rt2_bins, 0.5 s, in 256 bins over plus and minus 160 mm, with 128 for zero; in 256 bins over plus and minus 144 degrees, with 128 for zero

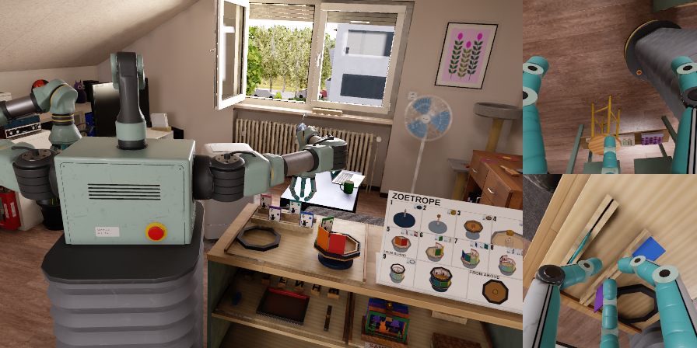R 505 -525 1011, -1 0 -100, -97 23 1, 22, tips 0 -19 146, 17 10 146, -16 10 146. L 355 280 1161, 0 0 -100, 0 -100 0, 142, tips 0 82 147, 71 -41 147, -71 -41 147. Base. Camera -808 -203 1588, 93 -11 -34, -10 -99 6

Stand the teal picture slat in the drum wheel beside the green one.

0 144 133 118 128 128 124 216 128 128 128 128 128 128 128 128 128 128 128 128 128 128 128 0 128 128 128 128 128 128 128 128 128 128 128 128
